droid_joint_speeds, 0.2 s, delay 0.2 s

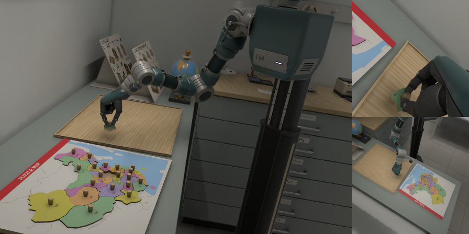R joints -6 28 9 112 5 -79 41, 447 -379 78, -1 0 -100, 77 -63 -1, 2, tips 15 34 124, 16 57 126, 6 44 65, -10 41 57, -22 41 52. Torso joints 778. Base. Camera 1080 677 564, -63 -70 -33, -76 63 14

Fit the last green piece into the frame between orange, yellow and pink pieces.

[0.27, 0.22, -0.42, -0.16, 0.67, 0.35, -0.82, 1.00, 0.000, 0.000, 0.000, 0.000, 0.000, 0.000, 0.000, 0.000, 0.000, 0.000, 0.000, 0.000, 0.000, 0.000, 0.000, 0.000, 0.000, 0.000, 0.00]
